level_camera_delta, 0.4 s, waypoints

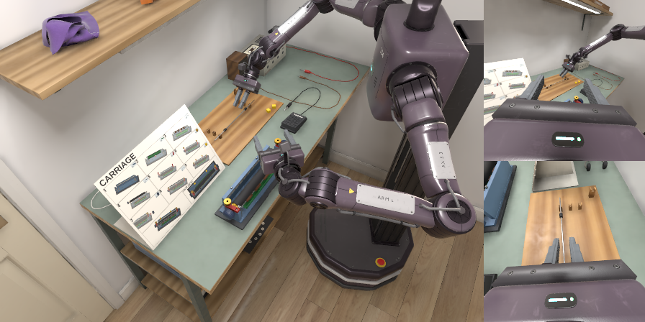R -67 953 1182, -43 64 -63, -82 1 57, 19. L 48 695 708, -23 9 97, 97 0 23, 80. Base. Camera 1032, -4 75 67, 100 5 0

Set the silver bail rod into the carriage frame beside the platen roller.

R482511458500498501500 L500500499 B500500500
